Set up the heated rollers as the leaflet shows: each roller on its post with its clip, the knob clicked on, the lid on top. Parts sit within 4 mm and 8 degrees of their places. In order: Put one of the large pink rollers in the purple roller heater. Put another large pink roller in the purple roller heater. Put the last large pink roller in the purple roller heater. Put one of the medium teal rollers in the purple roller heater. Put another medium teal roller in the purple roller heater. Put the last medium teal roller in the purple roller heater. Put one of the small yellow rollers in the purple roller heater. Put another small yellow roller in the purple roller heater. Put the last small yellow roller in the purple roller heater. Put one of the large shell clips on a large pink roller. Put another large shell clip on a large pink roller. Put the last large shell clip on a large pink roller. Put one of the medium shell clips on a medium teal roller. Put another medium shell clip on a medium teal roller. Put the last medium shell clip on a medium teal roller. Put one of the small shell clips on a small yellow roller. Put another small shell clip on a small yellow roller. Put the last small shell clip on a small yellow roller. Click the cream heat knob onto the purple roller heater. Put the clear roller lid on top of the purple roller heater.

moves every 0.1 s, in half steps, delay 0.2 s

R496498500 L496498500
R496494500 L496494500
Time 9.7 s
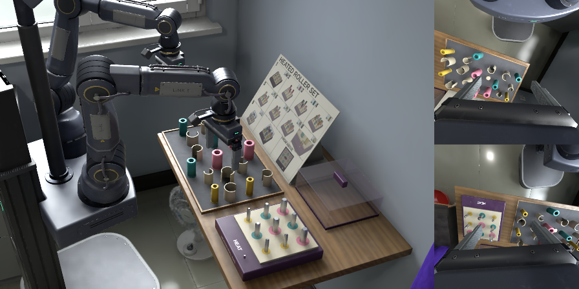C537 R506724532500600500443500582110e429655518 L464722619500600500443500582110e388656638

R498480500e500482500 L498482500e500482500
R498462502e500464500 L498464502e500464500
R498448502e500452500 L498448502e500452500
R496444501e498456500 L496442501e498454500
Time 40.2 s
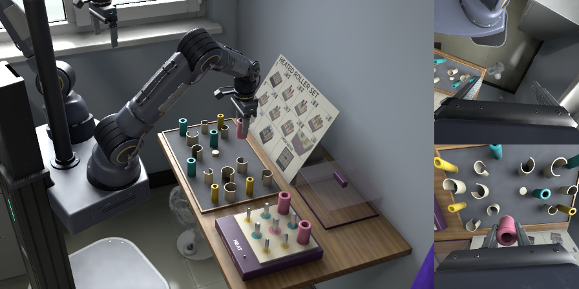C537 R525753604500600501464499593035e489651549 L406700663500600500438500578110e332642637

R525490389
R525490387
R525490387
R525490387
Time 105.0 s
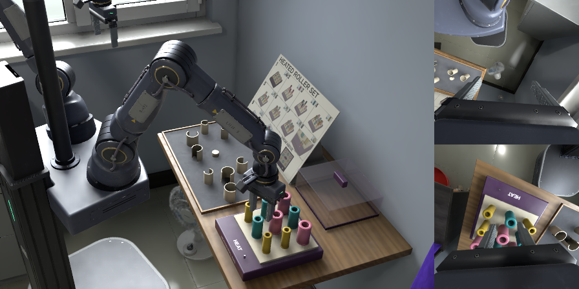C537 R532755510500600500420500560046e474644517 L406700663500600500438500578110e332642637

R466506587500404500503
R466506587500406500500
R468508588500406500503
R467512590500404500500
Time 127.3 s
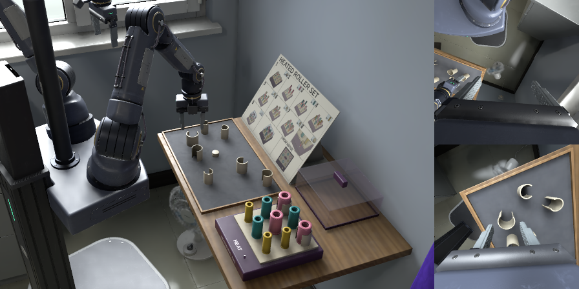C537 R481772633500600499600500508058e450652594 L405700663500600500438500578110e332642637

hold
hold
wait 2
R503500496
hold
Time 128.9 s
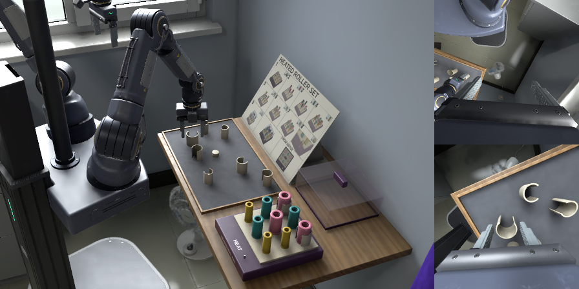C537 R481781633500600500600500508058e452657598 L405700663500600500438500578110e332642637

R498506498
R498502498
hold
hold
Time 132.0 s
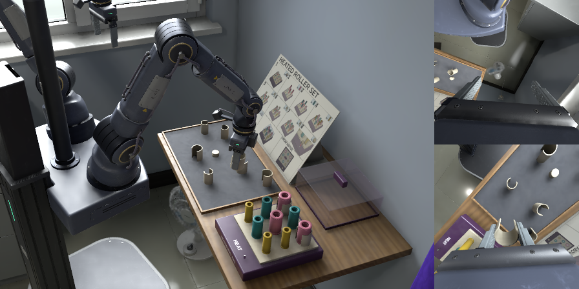C537 R520756563491600503528500596044e475641539 L406700663500600500438500578110e332642637

R553484398500450502500
R553484398499450504500
R556484396499448504500
R555488398499450504500
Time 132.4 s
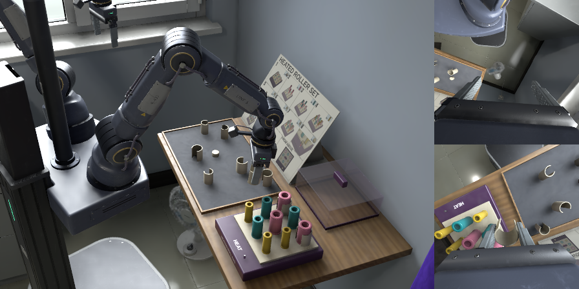C537 R532753542488599499493500600044e479643532 L406700663500600500438500578110e332642637

R553492400498452502500
R544506417498458502500
R534518435498468502500
R517524464498482500500
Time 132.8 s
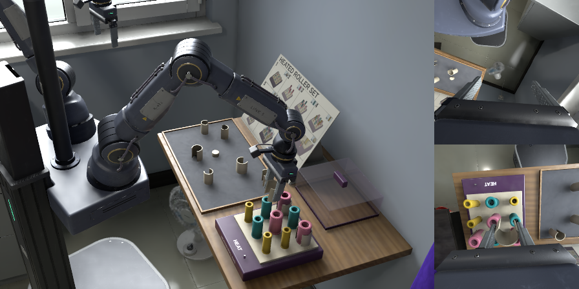C537 R543751522486599494459500591044e485648528 L406700663500600500438500578110e332642637

R505518487
R498510498500498500500
hold
hold
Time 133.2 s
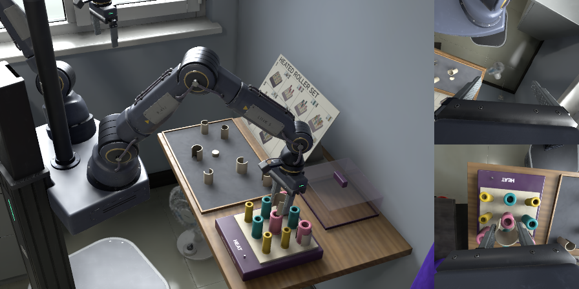C537 R547755515487599492449500586044e490653526 L406700663500600500438500578110e332642637

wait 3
R498498502
R495496503
hold
hold
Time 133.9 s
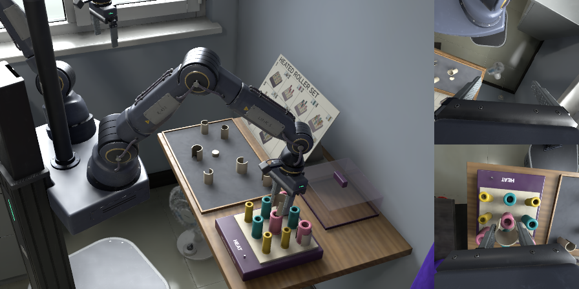C537 R547755515486599492449500586044e490653526 L406700663500600500438500578110e332642637

hold
R498508498
R496514497
R496518499
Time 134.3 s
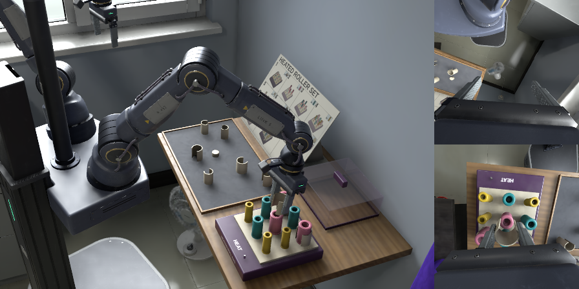C537 R546755516486599492449500586044e490653526 L406700663500600500438500578110e332642637

R496516499500500498500
R496518499503500492500
R494522497509500485500
R494530497512500482500
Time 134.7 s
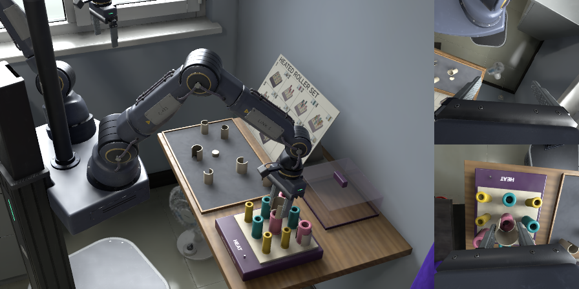C537 R546759515487599492449500586044e491654526 L406700663500600500438500578110e332642637

R496540497512500482500
R498556500506500487500
R498562500
R498548500
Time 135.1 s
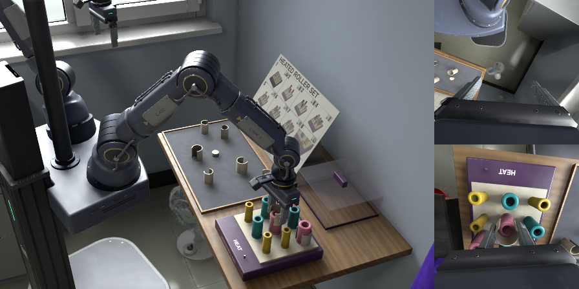C537 R546767515498600499449500586044e490653523 L406700663500600500438500578110e332642637

R498528500
R498510500
hold
hold
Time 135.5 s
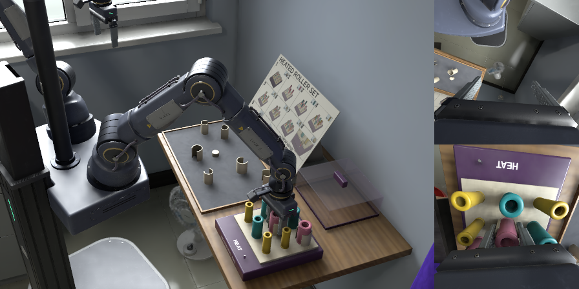C537 R546775515500600500449500586044e494658522 L406700663500600500438500578110e332642637

hold
R496502499500500500510
R496502499500500500508
hold
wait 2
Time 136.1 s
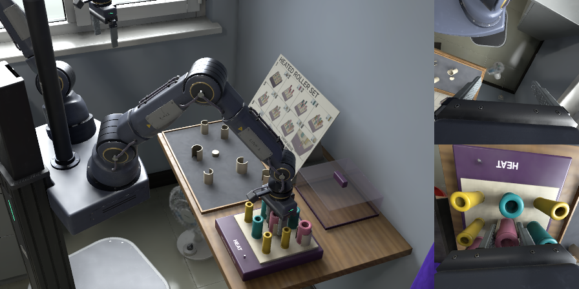C537 R546775515500600500449500586044e494658522 L406700663500600500438500578110e332642637

R498498500
hold
hold
hold
R498472500
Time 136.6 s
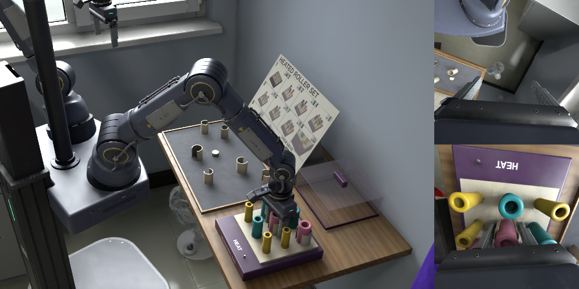C537 R545776515500600500449500586052e494658522 L406700663500600500438500578110e332642637

R498444500
R498422500
R497416504
R500426522500502500500
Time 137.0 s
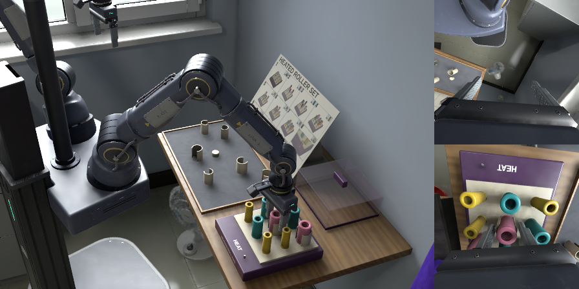C537 R545769515500600500449500586052e492655522 L406700663500600500438500578110e332642637

R498448544500506500500
R498474577500510500500
R496492599500512500500
R498502611502514500500
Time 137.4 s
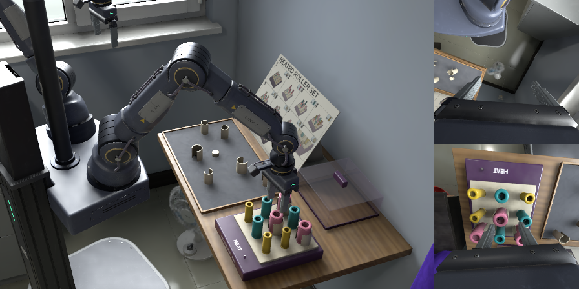C537 R545756521500600500451500587052e484649523 L406700663500600500438500578110e332642637

R498506611500514500500
R496508611500514500500
R496510611500514500500
R496514607502514500500
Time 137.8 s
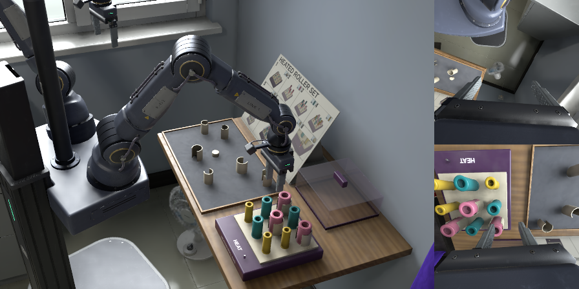C537 R545756543500600499460500591052e485648531 L406700663500600500438500578110e332642637

R497520603502514500500
R498530599502514500500
R498540587500512498500
R498552567500508498500
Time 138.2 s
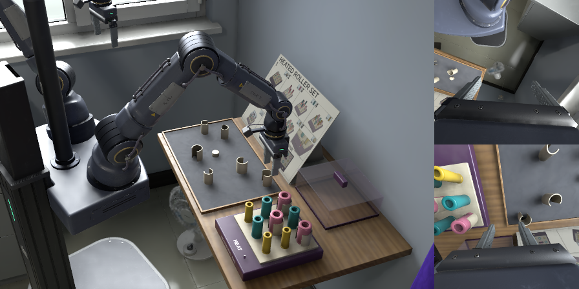C537 R545760566500600500469500595052e489650542 L406700663500600500438500578110e332642637

R498554544500504500500
R498544522502502500500
R499526508
R498510500
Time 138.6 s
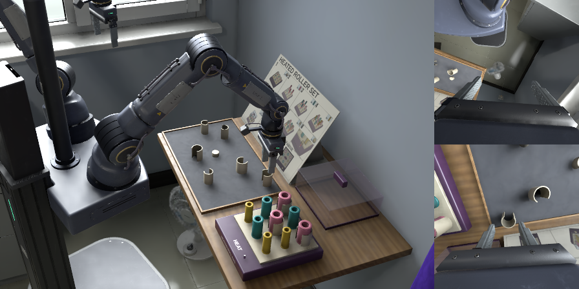C537 R545771578500600500474500597052e494657553 L406700663500600500438500578110e332642637

R498502500
hold
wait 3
R498498498
hold
